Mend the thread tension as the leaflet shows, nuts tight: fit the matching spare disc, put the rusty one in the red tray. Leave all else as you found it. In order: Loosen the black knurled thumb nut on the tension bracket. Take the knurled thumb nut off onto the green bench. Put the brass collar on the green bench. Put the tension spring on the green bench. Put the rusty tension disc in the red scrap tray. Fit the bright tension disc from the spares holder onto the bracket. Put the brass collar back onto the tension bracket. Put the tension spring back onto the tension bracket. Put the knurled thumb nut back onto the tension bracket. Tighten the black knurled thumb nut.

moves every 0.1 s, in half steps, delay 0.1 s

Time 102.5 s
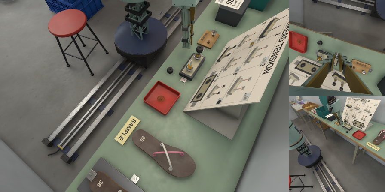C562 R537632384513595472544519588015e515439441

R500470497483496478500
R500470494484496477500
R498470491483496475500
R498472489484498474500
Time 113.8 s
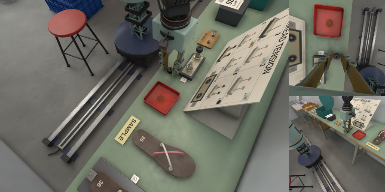C562 R518647361500600500422500563040e506461420

R500500500500500500475
hold
hold
hold
hold
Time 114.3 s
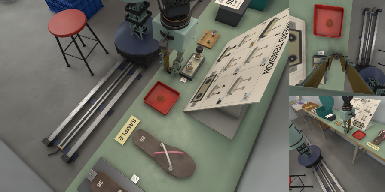C562 R518647361500600500422500563026e506461420

hold
hold
hold
R500480500
R500460500500498500500
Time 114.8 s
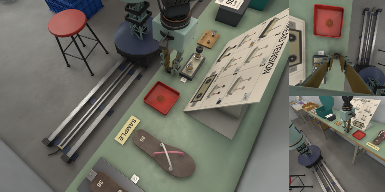C562 R518646361500600500422500563025e506460421

R500442500500490500500
R501438499500480500500
R503438500503472500500
R506440500503466500500
